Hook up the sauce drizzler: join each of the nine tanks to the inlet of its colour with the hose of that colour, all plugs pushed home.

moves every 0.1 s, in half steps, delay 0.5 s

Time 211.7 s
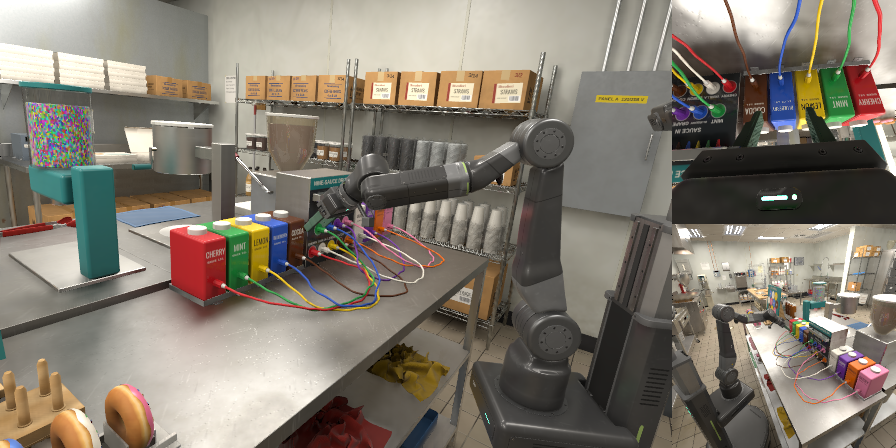C514 R491568507443571542440500420060e608502462

hold
hold
hold
hold
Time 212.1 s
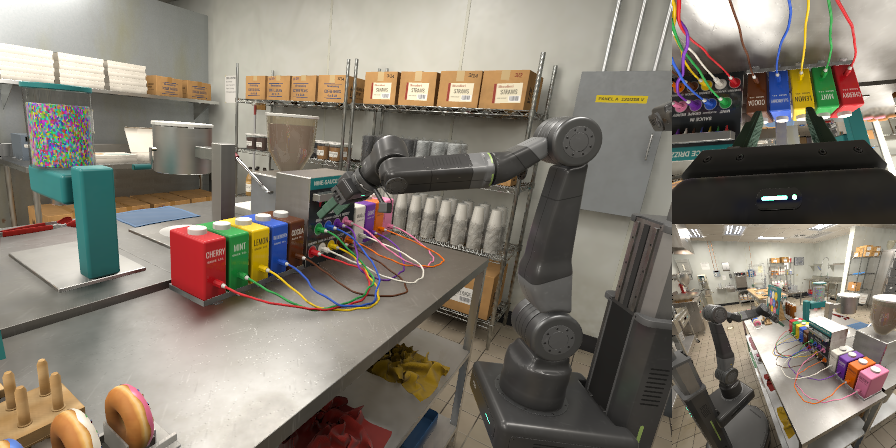C514 R498558499444571542440500420060e619501460

R501500502
hold
hold
hold
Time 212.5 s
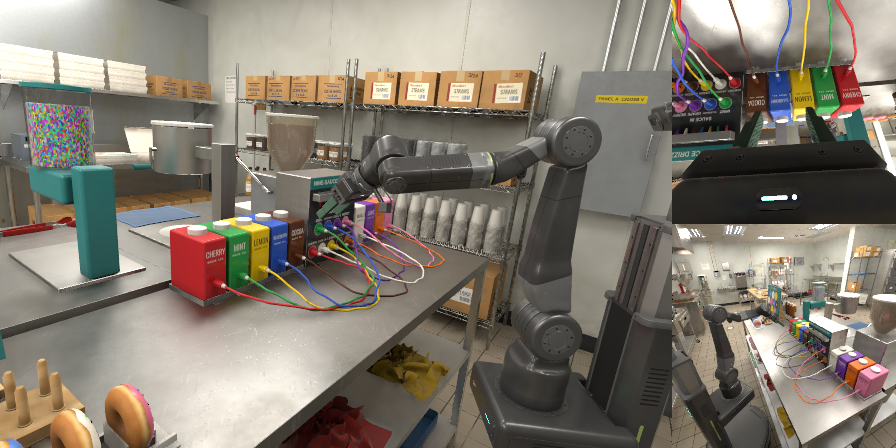C514 R498558499444571542440500420060e619501460

hold
hold
hold
hold
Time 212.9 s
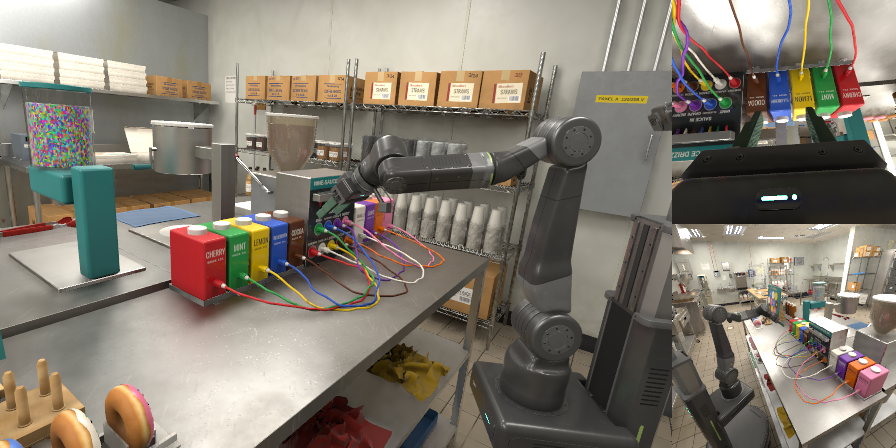C514 R497558499444571542440500420060e619501460

done
